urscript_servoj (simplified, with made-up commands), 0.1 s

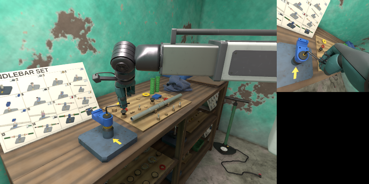R joints -51 90 113 -37 -85 73, 518 418 160, -5 -10 -99, 93 -37 -1, 0, tips 15 43 120, 23 53 121, 6 52 121, -8 29 64, -17 31 57. Torso joints 687. Base. Camera 16 683 433, 78 -52 -36, -55 -84 2
servoj([-0.8976, 1.5626, 0.113, -0.6422, -1.4768, 1.2772])
rq_move(255)
set_thumb([0.015, 0.043, 0.120])
set_index([0.023, 0.053, 0.121])
set_middle([0.006, 0.052, 0.121])
set_ring([-0.008, 0.029, 0.064])
set_little([-0.017, 0.031, 0.057])
set_torso([0.687])
set_base([0.000, 0.000, 0.0000])

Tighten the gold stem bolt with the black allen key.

servoj([-0.8821, 1.5636, 0.105, -0.6330, -1.4112, 1.1864])
set_thumb([0.015, 0.049, 0.117])
set_index([0.022, 0.049, 0.120])
set_middle([0.006, 0.050, 0.121])
set_ring([-0.008, 0.029, 0.063])
set_little([-0.016, 0.031, 0.058])
